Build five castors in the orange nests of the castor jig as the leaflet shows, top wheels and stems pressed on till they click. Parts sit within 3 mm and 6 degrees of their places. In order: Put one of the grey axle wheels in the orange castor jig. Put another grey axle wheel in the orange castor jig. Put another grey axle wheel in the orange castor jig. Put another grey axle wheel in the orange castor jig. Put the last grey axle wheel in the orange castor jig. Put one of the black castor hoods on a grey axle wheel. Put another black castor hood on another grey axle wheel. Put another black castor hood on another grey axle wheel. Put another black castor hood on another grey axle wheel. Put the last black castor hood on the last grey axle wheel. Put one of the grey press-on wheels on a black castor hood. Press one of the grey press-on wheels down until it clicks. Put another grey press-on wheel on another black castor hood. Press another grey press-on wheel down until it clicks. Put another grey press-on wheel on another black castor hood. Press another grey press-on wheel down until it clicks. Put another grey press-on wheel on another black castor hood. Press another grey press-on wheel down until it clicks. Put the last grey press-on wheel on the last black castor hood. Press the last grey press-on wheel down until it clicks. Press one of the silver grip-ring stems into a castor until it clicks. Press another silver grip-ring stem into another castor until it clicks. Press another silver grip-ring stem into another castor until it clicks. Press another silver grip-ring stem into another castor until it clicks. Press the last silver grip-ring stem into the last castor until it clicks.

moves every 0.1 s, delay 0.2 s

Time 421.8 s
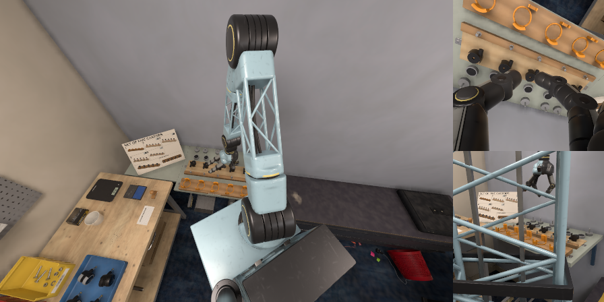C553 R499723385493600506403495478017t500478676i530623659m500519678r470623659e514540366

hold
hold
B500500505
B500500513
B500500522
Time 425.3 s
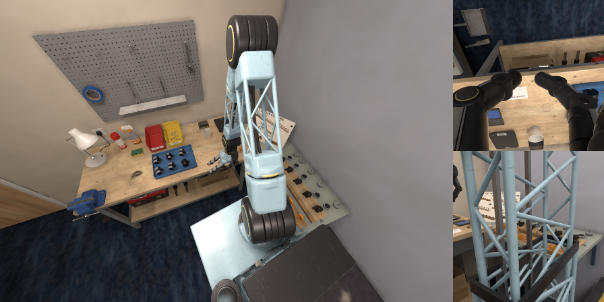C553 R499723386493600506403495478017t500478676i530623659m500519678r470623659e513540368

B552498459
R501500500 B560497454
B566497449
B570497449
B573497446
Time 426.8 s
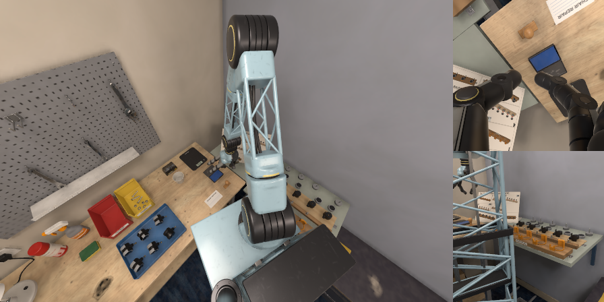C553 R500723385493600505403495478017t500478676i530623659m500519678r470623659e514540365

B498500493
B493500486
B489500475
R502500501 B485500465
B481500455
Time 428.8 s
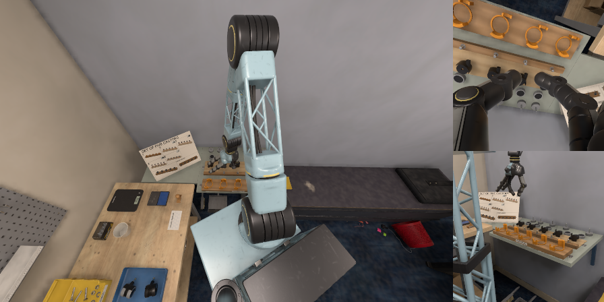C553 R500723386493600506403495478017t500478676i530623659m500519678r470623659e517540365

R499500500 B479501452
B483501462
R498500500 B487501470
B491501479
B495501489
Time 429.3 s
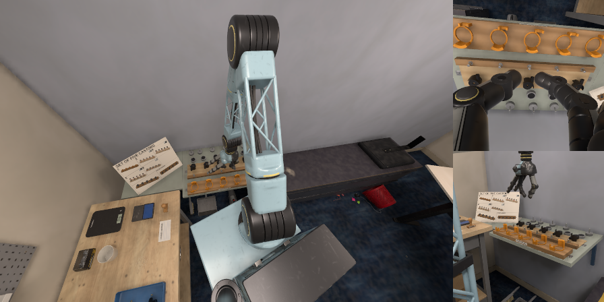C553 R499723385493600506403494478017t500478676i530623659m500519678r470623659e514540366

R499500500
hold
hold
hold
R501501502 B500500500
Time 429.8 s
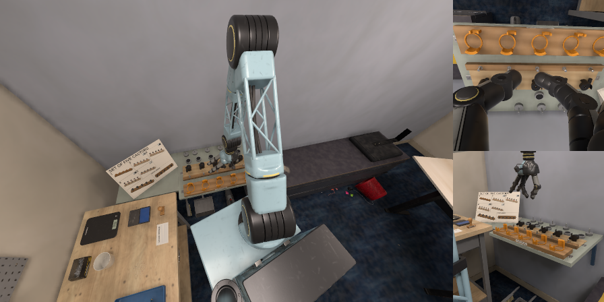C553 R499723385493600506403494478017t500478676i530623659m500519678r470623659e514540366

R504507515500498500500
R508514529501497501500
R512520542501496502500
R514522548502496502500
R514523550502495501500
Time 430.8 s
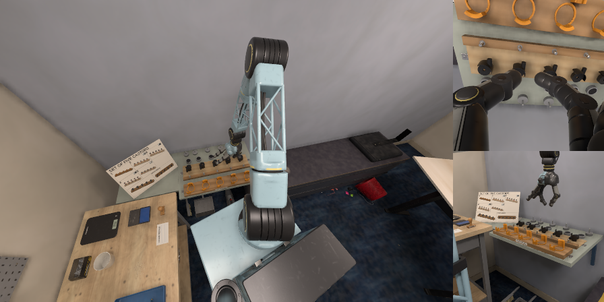C553 R508737416490599507406493467017t500478676i530623659m500519678r470623659e532558382

R512523550503495502500
R514524550503495502500
R514524550503495502500
R514523550502495501500
R514523550502495501500e522542511
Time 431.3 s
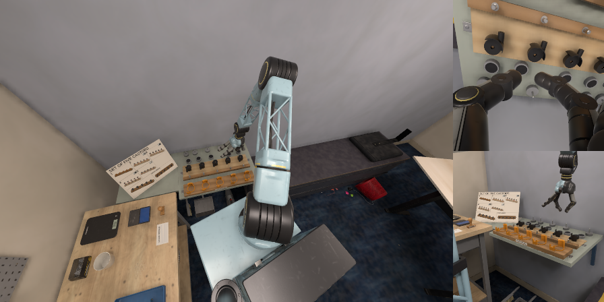C553 R514749442486599509409491459017t500478676i530623659m500519678r470623659e547576392

R514523549503495502500e519545511
R513524549503495502500e519547509
R514523550503495502500
R513523550503495501500
R513523549503495501500
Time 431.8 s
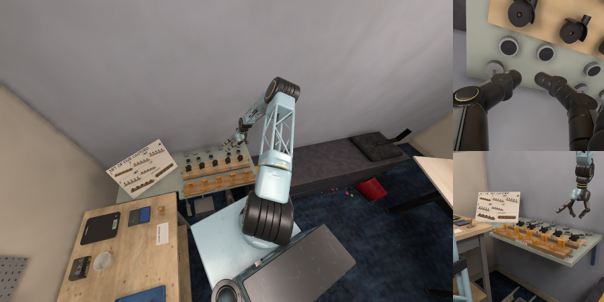C553 R521761467483598510414490450017t500478676i530623659m500519678r470623659e559599398

R509520542502496501500
R508515532502497501500
R504508518
hold
hold
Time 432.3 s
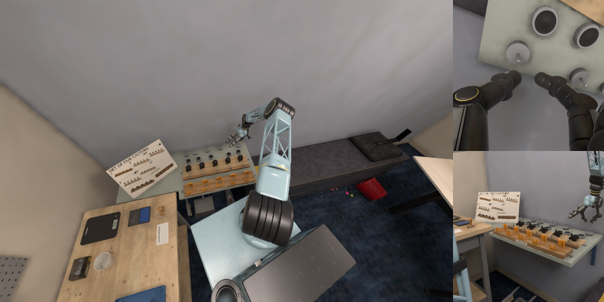C553 R527771489480597510418489443017t500478676i530623659m500519678r470623659e563625400

R500499500
hold
R500507501
R500519502
R500529502
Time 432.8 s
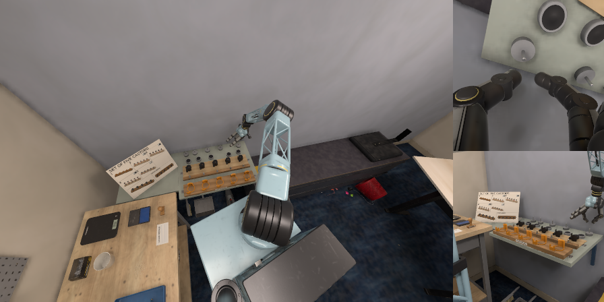C553 R528772491480597511419490443017t500478676i530623659m500519678r470623659e563627400

R500531502
R500526501t500504500i500502498m500497500r500502498
R500518500t500505500m500496500
R500510500t500505500m500496500
Rt500505500m500496500
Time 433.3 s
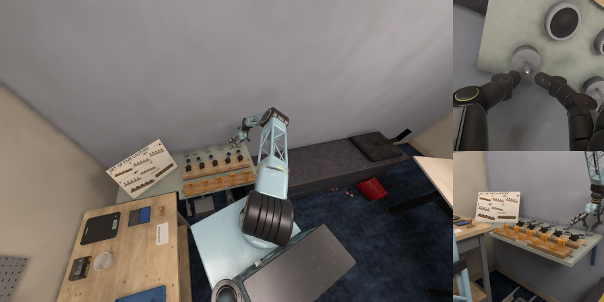C553 R528784492480597511419489443016t500479676i530622659m500518678r470622659e561640400

Rt500505500m500496500
Rt500505500m500496500
Rt500501500m500499500
R500497500t500504498i500502498m500493497r500502498
R500484500t500507496i500498502m500487494r500498502
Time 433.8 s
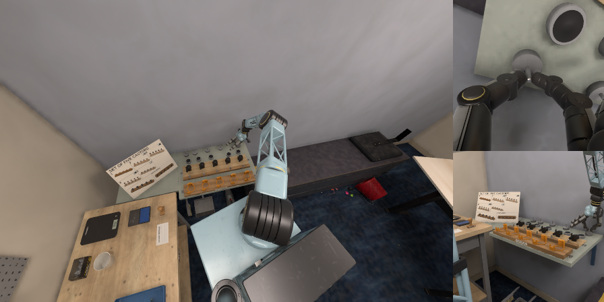C553 R528787492480597511419490443005t500485676i530621660m500514678r470621660e560642400

R500468499t500510495i500494505m500484493r500494505
R502454493i500492506r500492506
R503451483t500510496i500492506r500492506
R505462467i500494505r500494505
R506478452i500493504r500493505
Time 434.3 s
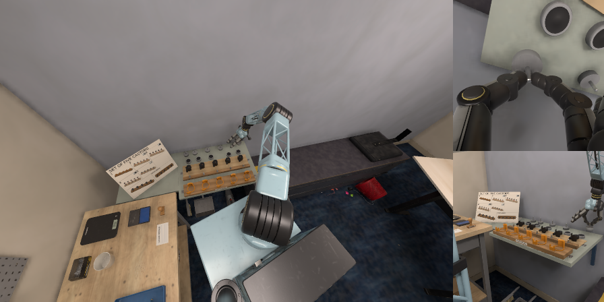C553 R528774490480597512418490443002t500486675i530614666m500512677r470614666e563630400

R508492443i500496503r500496503
R509497442
R509499441
R508499441
R508499441
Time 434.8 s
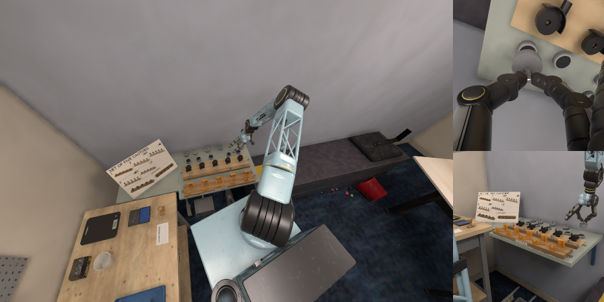C553 R532765466480597512418491443002t500487675i530607671m500512677r470608670e570605395

R508499441
R509499441
R509499441
R509499441
R508499443
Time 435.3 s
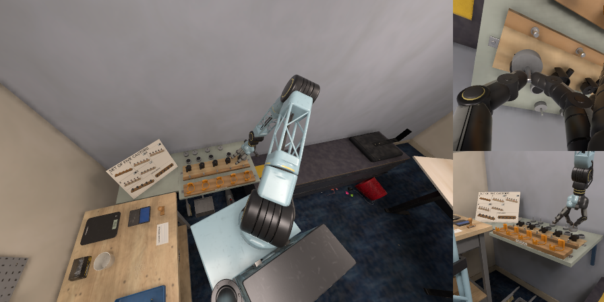C553 R536765439480597512418491443002t500487675i530608671m500512677r470608670e573592391

R507499451
R505499462
R503499479
R501500492
hold
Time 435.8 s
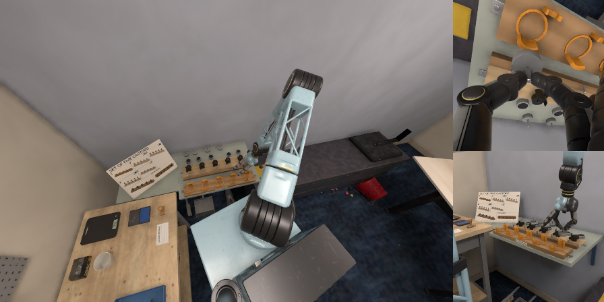C553 R540764413480597512418490443002t500487675i530608671m500512677r470608670e572584388

hold
hold
R503503491
R505507482499500500500
R506512478
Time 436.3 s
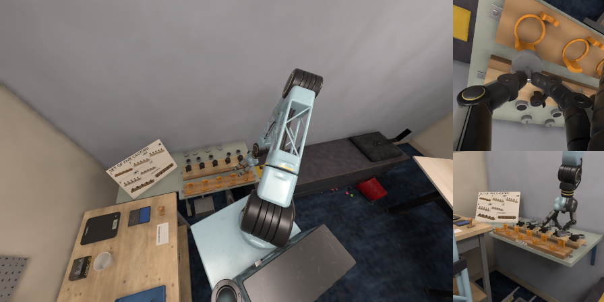C553 R541765411480597512419490443002t500487675i530608671m500512677r470608670e572584388

R505516482499500500500e504515504
R502522490
R501525498
R499524502
R499520503t500507497m500488495
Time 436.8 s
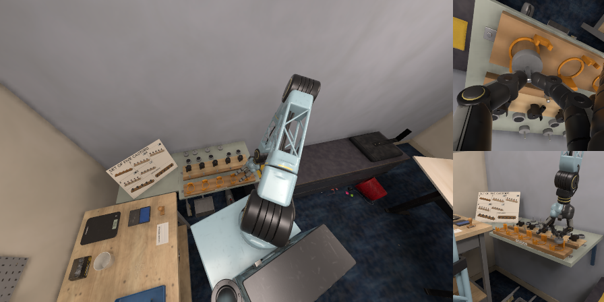C553 R543773403480597510419489443002t500487675i530608671m500512677r470608670e573590390

R500515501t500502499m500496498
R501511500t500499500m500501500
R500506500
Rt500499500
Rt500498500m500500499
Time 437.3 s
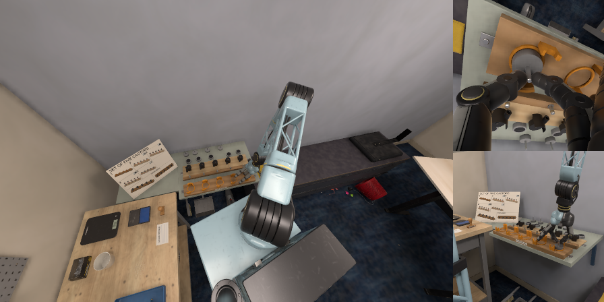C553 R543781403480597510419489443004t500486675i530608671m500513678r470608670e572599393

Rt500496500m500502500
Rt500493500i500506496m500506500r500506496
Rt500491501i500507495r500507495
Rt500490501m500503500
R500489502t500491502i500506496r500506496
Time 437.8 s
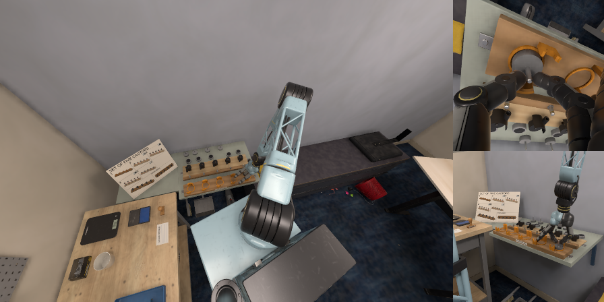C553 R543782403480597510419489443009t500484674i530609670m500516678r470609670e572600394

R500474503t500491502i500505496r500505496
R494464510i500506495r500506495
R486465518t500497501i500509493r500509493
R476477532t500503500
R469492542t500504500
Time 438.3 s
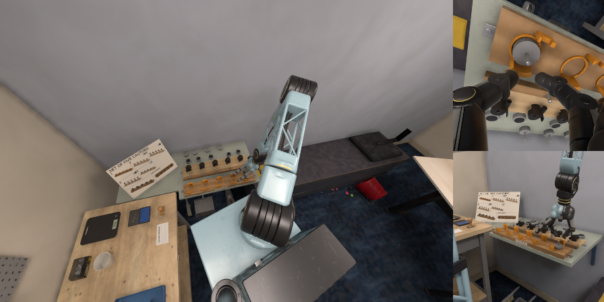C553 R541771406480597511419490443022t500474676i530618662m500519678r470619662e571591392

R464502546t500504500i500502498
R463503547t500503500
R463503548501500500500
R464503548
R464503547i500503497
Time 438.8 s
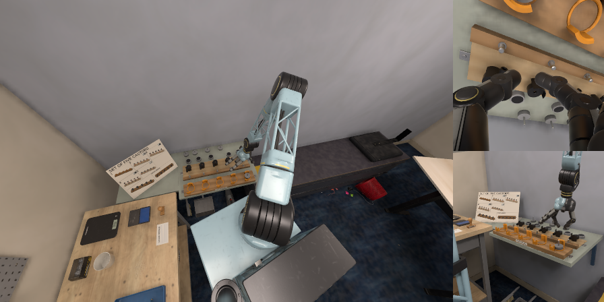C553 R525768427480597510419489443018t500478676i530623659m500519678r470623658e562590394

R464503547e475517510
R464503547e474519510
R464503547e474521510
R464503548
R464503548
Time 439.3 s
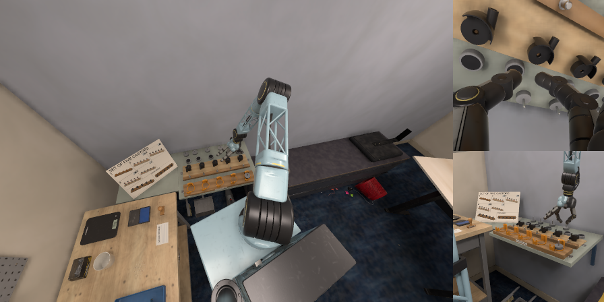C553 R506769451480597510419489443018t500478676i530623659m500519678r470623658e550598399

R464504547
R464503547502500500500
R468503542
R474502534
R484501521
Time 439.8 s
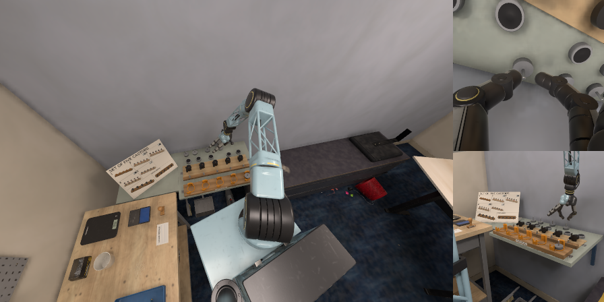C553 R488771475480597511419489443018t500478676i530623659m500519678r470623658e538613403

hold
hold
hold
hold
R500514502
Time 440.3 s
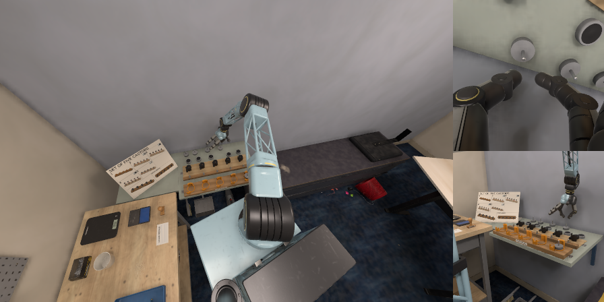C553 R482772482480597511419490443018t500478676i530623659m500519678r470623658e532620405

R501526503
R501534502
R500529503t500502500i500502498
R500522500t500506500m500496501
R500514499
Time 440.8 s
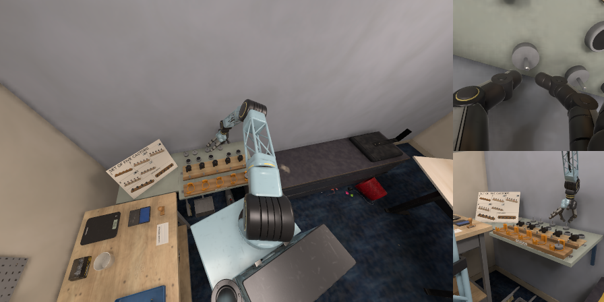C553 R482782483480597511419490443018t500478676i530622659m500519678r470623658e531628405

R500507500t500506500m500495500
R500503500t500506500m500494500
Rt500506500m500494500
Rt500501499m500498499
Rt500504497i500502498m500493496r500500499
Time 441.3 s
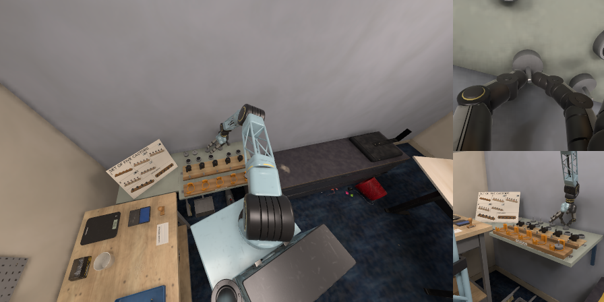C553 R482787483480597511419490443005t500486676i530621660m500514679r470623658e530635405

R500492500t500508496i500498502m500487494r500496503
R500479500t500511495i500494505m500484493r500493506
R501463498i500492506r500493505
R503454493i500492506r500494504
R507456483i500494505r500495503
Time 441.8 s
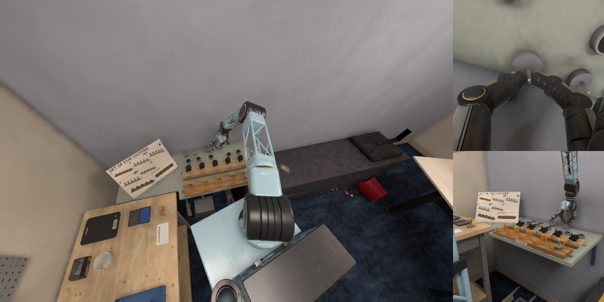C553 R482782483480597512419490443002t500487675i530618663m500512678r470615665e531631405

R511468468i500493504r500492505
R515482455i500496503r500492505
R518492450r500492505
R519497448
R518499448
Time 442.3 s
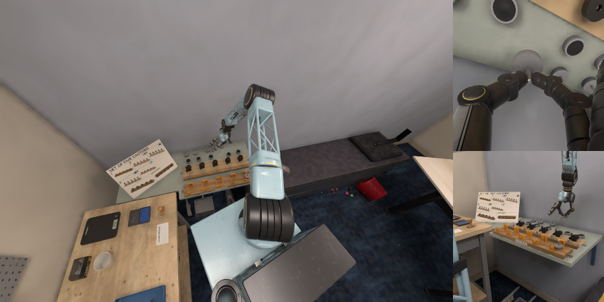C553 R487766469480597512419490443002t500487675i530605672m500513678r470604672e536607403

R518500448
R518500449
R519499449
R519499449
R518499448
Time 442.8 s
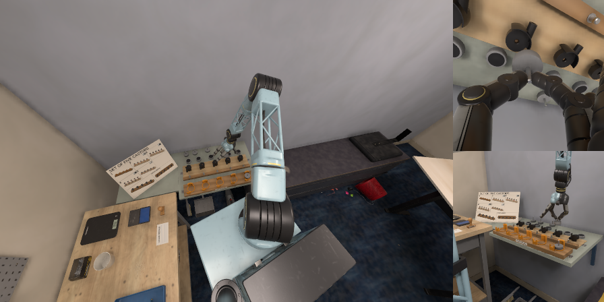C553 R497765443480597512419490443002t500487675i530608671m500513678r470601674e539593399

R518499449499500500500
R517499449
R519499449e503491496
R517499453
R514499462
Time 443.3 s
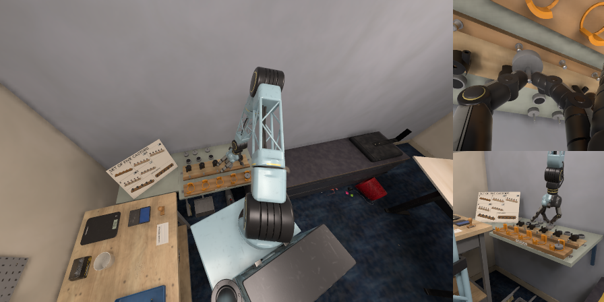C553 R506765417480597512419490443002t500487675i530608671m500513678r470601674e539585396

R508500475
R503500489
R501500497
hold
R500500500
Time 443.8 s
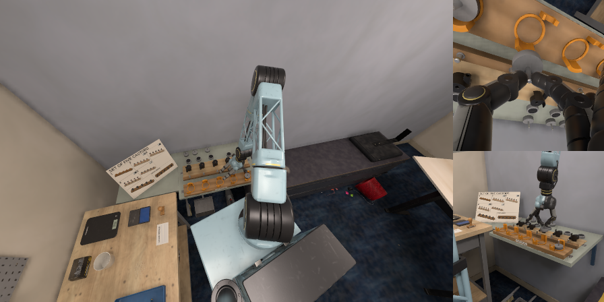C553 R511764403480597512419490443002t500487675i530608671m500513678r470601674e539583395

R500500498
R502503490499500500500
R505507482
R507512480499500500500
R506517483
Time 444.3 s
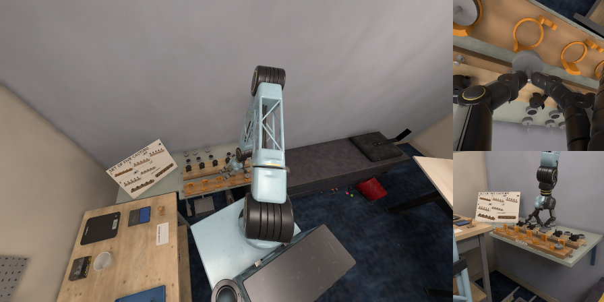C553 R512765402480597511419490443002t500487675i530608671m500513678r470601674e539583395

R503522490
R500525498
R499524502
R499520503t500507497m500488495r500499500
R500515501t500502499m500496498r500499500
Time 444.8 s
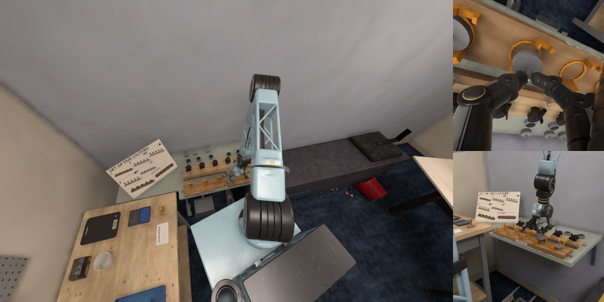C553 R514775396480597510419489443002t500487675i530608671m500513678r470601674e538592399

R500511501t500499500m500501500r500501500
R500506500r500501500
Rt500499500
Rm500500499
Rt500496500m500502500
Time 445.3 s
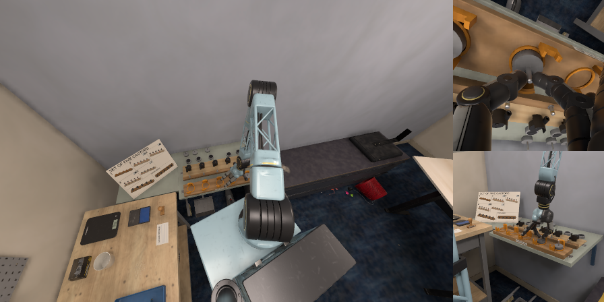C553 R514782396480597510419489443005t500486675i530608671m500515678r470601674e537600401

Rt500492500i500506496m500506500r500508495
Rt500490500i500507495r500516490
R500498501t500490501m500503500r500517488
R500487501t500491501i500506496r500514489e506487496
R499474502t500494501i500505496r500509492
R495466507i500506495r500506495
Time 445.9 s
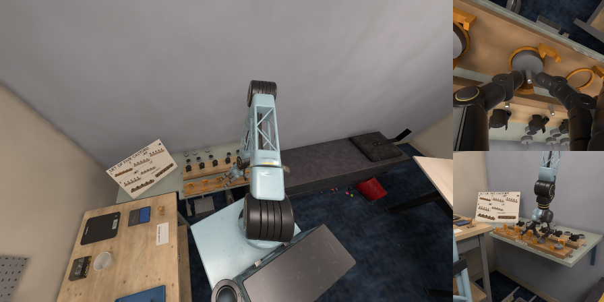C553 R514781396480597510419489443017t500479675i530613667m500520678r470614666e537599401

R488466516t500502500i500509493r500504497
R477478528t500504500
R469492538i500505496
R466501543
R466503544
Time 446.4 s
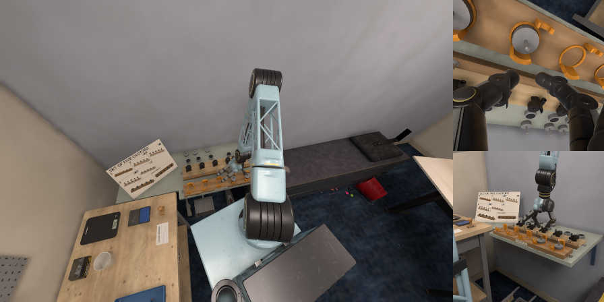C553 R509767402480597511419489443021t500476676i530623659m500520678r470625657e536585397

R466502543
R466503543
R466503543501500500500
R466503543
R466502543
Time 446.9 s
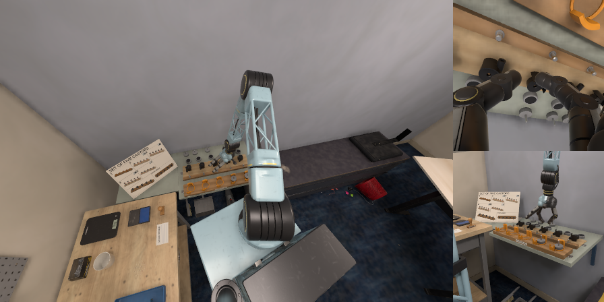C553 R491768424480597510419489443019t500478676i530625657m500520678r470625657e528589398

R465503543
R465503544
R466503543501500500500e479521504
R466502543
R466503543
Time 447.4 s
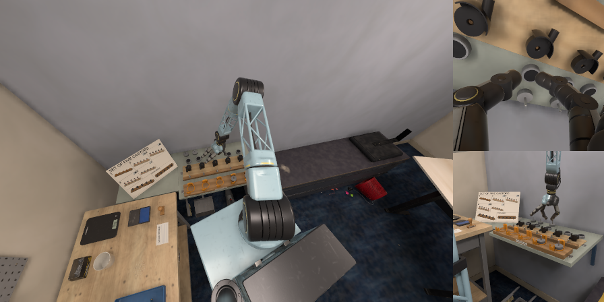C553 R474770446480597510419489443019t500478676i530625657m500520678r470625657e521598401

R466504542
R467503542
R471502536
R477501528
R487501516
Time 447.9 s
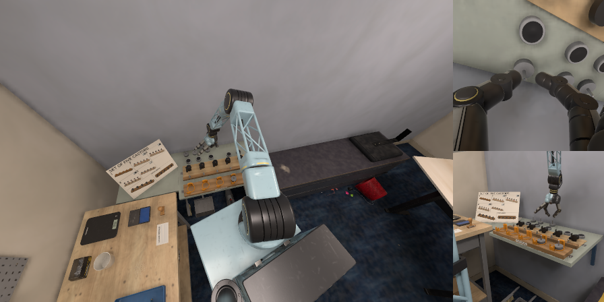C553 R458771465480597510419489443019t500478676i530625657m500520678r470625657e511613402

R495500506
hold
hold
R501500500501500500500
R500501501
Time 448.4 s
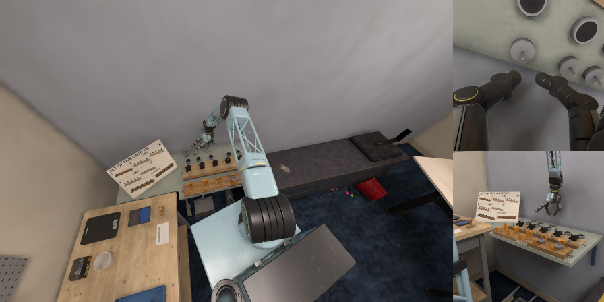C553 R450772475480597511419489443019t500478676i530625657m500520678r470625657e507620402

R500512502
R500524503
R501532503
R500529502m500499500
R500522500t500504500m500496500
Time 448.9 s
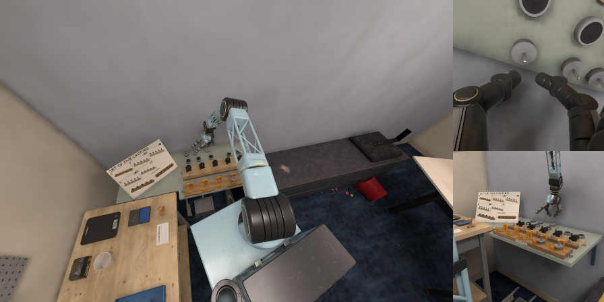C553 R450777476480597511419490443019t500478676i530625657m500520678r470625657e507624403

R500515499m500495500
R500507500t500504500m500495500
Rt500504500m500495500
R500500500t500504500m500495500
R500500500t500504500m500495500
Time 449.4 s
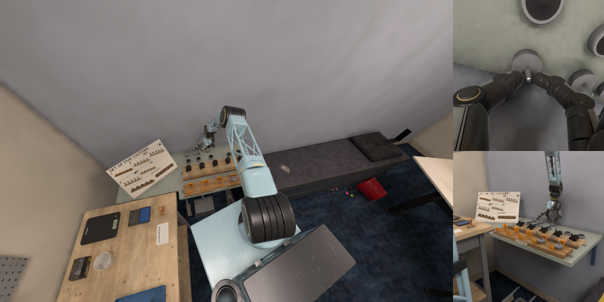C553 R450787476480597511419490443011t500481676i530625657m500515678r470625657e506634402

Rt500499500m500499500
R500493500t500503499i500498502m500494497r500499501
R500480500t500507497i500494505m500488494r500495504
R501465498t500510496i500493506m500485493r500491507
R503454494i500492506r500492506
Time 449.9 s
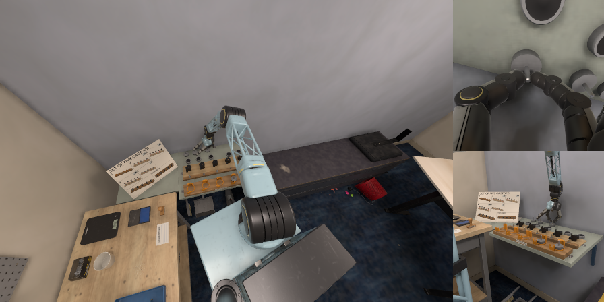C553 R450786476480597511419490443005t500483676i530625657m500512678r470624657e506634402

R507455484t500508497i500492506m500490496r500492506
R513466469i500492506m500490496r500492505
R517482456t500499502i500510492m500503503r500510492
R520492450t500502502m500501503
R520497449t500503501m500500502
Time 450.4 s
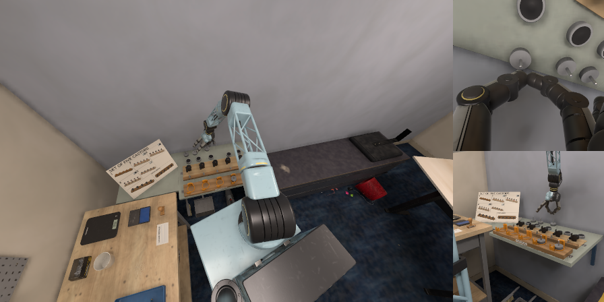C553 R453767470480597512419490443000t500487674i530613667m500506676r470612667e509611402

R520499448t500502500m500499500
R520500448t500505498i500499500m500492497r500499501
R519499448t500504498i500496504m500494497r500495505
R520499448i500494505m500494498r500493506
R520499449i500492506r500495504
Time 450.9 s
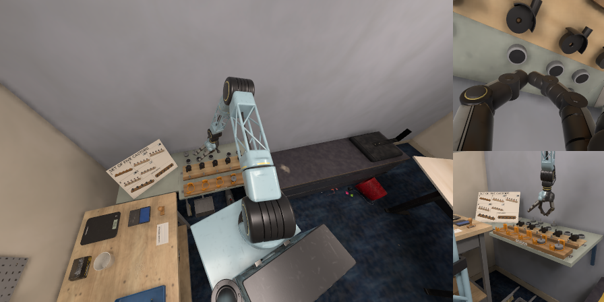C553 R463765444480597512419490443000t500488676i530624658m500508678r470624657e511594398

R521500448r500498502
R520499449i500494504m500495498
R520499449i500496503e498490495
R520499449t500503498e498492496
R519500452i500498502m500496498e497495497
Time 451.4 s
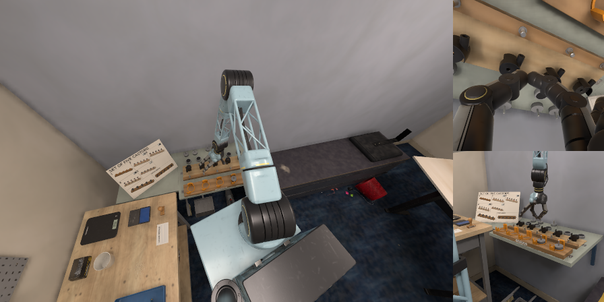C553 R473765418480597512419490443000t500488676i530614665m500507678r470616664e508585395

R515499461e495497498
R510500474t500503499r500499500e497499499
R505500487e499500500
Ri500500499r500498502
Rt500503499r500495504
